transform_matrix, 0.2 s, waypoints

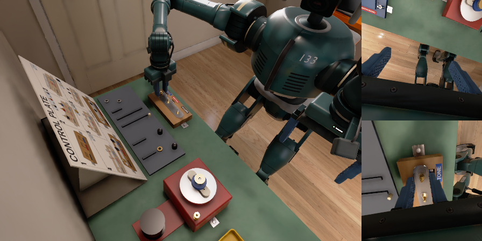R 363 -303 53, 0 0 -100, -100 1 0, 28. L 403 223 295, 0 0 -100, 0 -100 0, 110. Base. Camera 762 209 678, -45 -44 -78, -74 67 5
right matrix: -0.007 -1.000 0.000 0.363 -1.000 0.007 0.002 -0.303 -0.002 0.000 -1.000 0.053; gripper: 0.028
left matrix: 1.000 0.000 0.001 0.403 0.000 -1.000 0.000 0.223 0.001 0.000 -1.000 0.295; gripper: 0.110
base: 0.000 0.000 0.000

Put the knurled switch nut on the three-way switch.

right matrix: 0.211 -0.977 0.003 0.379 -0.977 -0.211 -0.006 -0.284 0.007 -0.001 -1.000 0.069; gripper: 0.031
left matrix: 1.000 0.000 0.002 0.403 0.000 -1.000 0.000 0.223 0.002 0.000 -1.000 0.295
